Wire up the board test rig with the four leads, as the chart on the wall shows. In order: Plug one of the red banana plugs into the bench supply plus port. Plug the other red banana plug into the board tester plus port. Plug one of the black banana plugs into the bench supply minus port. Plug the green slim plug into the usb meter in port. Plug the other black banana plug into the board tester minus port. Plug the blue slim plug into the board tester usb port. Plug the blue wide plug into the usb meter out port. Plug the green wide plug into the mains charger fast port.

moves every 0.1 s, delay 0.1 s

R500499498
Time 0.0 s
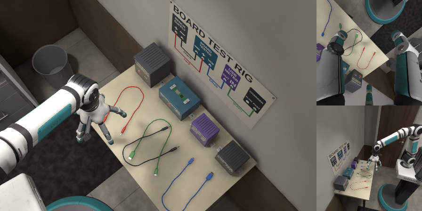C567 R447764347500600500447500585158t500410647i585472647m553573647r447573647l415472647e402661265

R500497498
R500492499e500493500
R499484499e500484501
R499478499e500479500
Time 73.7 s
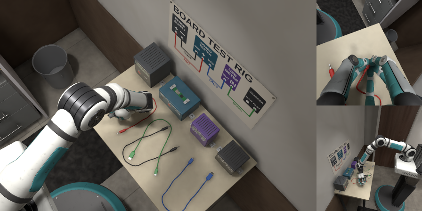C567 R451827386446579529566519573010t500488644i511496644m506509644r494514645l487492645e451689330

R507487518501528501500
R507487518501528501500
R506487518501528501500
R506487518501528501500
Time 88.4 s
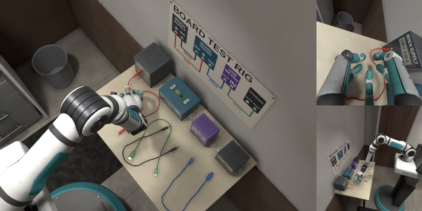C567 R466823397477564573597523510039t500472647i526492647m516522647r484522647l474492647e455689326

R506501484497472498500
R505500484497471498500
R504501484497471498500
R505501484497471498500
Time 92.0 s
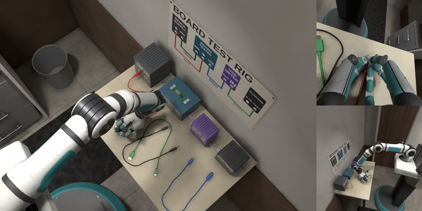C567 R457838363438575478491521597015t500485646i514495646m509512646r492515647l484492647e455710332

Rr503492496
Rt500502499
Rt500499501i501500501m501501501r499496499l502505499
Rl502505498
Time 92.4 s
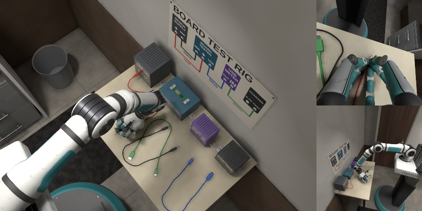C567 R457838363438575478491521597010t500487644i511496644m507509644r494514645l488492646e455710332

R500500501
R500498501t500501499i499501499m499499499r500494498l504505497
R500495501t500503498i496502497m497497497r502492496l507506495
R500492501l507506496
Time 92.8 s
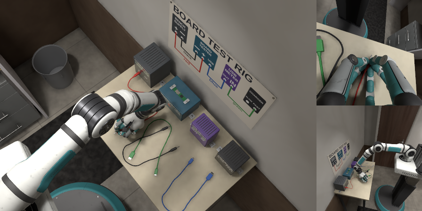C567 R457837363438575478491521597012t500486645i512496644m507510644r494515646l487492646e455709332

R500490501500503500500t500499500i501500500m500501500r499495498l502504498
R501490500500510500500t500499501m501501501r499495499
R501489499500518500500i501500501
R502487499500524500500t500501500i499501500m499499500r500494498l504505498
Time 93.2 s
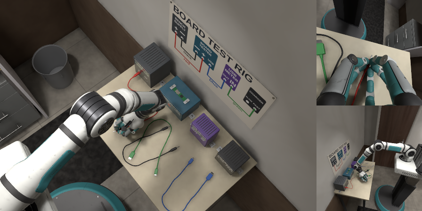C567 R457833363436575485501520598013t500486645i512496644m507510644r493515646l487492646e456702329

R503485499500528500500t500503498i496502498m498497498r502492496l507506496
R504485499500529500500
R507487501500529500500t500501500i499500500m500499500r500494498l504505498
R511491504500529500500t500499501i501500501m501501501r499495499l502504499
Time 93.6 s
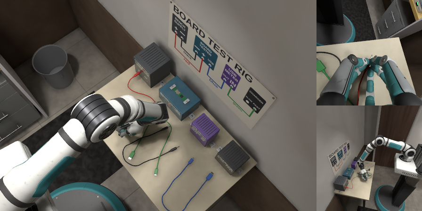C567 R459826363436576512541520589011t500487644i511496644m506509644r494515646l488493646e460690321

R515493506500529500500
R517494507500529500500
R518495507500528500500t500501499i499500499m499499499r501494497l504505497
R518495507500528500500t500503499i496501498m498496498r502491496l507506496
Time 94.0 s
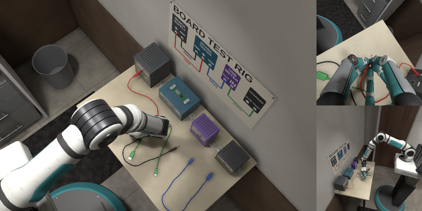C567 R466823366447576538575520563013t500486645i512496645m507510645r493515646l487492646e462684315

R518495508500529500500t500503499
R517495508500529500500t500499500i501500500m501500500r499495498l503504498
R517495508500529500500m501501500
R517495509500529500500
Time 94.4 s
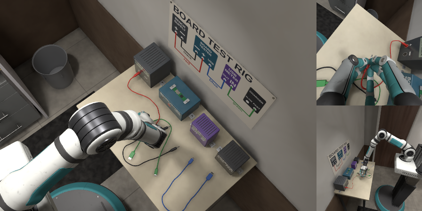C567 R474820370468576557594521526012t500486645i511496644m507509644r493515646l488492646e462679312

R517495510500529499500
R517495510500529499500t500503499i496502498m498497498r502492496l506506496
R517495510501529500500m497497498
R517495510501529500500t500501500i499501500m499499500r500494498l503505498
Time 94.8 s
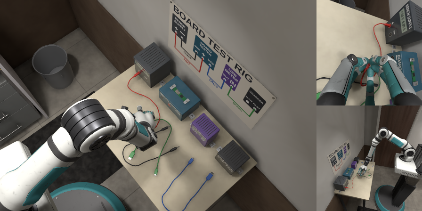C567 R482818374495576565596520483011t500487645i511496644m507509644r494515645l488492646e458674314

R517495510500529499500t500499501i501500501m501501501r499495499
R517495511500528499500
R516496511500528500500
R517495510500527500500l503504498
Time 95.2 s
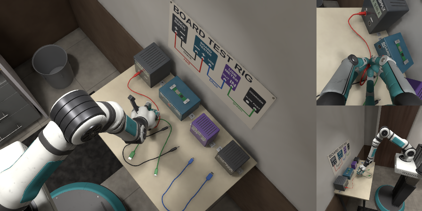C567 R490816377523575562581520445013t500486646i512496645m507510644r493515646l487492646e452672319

R517495511500526499500t500502498i497501498m498497498r502492496l506505496
R518497513500524499500t500503498i496501498m497496498r502491496l506506496
R519499514499522500500t500499500i500500499m500499500r500495498l503504498
R520500516500518500500i501500500m501501500l502504498
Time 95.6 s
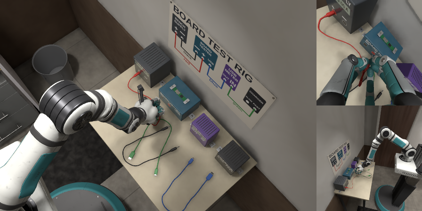C567 R497814381542575551559520422011t500487645i511496644m506509644r493515646l488492646e447672323

R521503518500512500500t500499500m501501500
R521505517500506500500
R517505514t500503499i497501499m498497499r502492497l506506497
R511504510i496502498m497497498r502492496l507506496
